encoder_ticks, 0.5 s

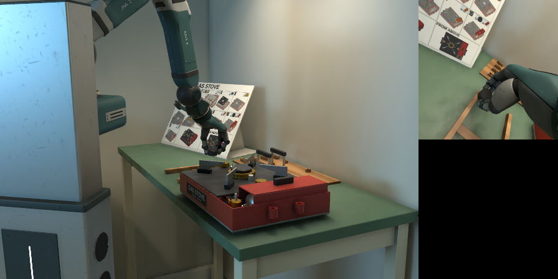R joints 32 45 124 -27 19, 499 -241 67, 15 14 -98, 68 -73 0, 25, tips 16 26 124, 21 66 125, 4 67 125. Torso joints 728. Base. Camera -895 -568 383, 95 23 -19, 23 -97 -1
2409,2555,3453,1744,2266,25,16,26,124,21,66,125,4,67,125,728,0,0,2048

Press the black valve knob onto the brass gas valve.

2477,2388,3537,1827,2260,10,18,51,116,20,49,119,5,58,122,728,0,0,2048
